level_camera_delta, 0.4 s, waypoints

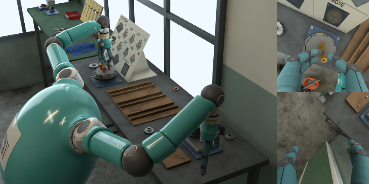R 203 845 1063, 0 100 1, 37 -1 93, 126, tips 0 -75 146, 12 74 147, -12 74 147. L -219 946 2074, 0 100 0, 70 0 -72, 22, tips 0 20 145, 12 -20 146, -12 -19 146. Base. Camera 1070, -2 49 87, 100 4 0

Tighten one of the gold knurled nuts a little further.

R500500501 L507500510500411500501t500499500i500499500m500500500 B500500500
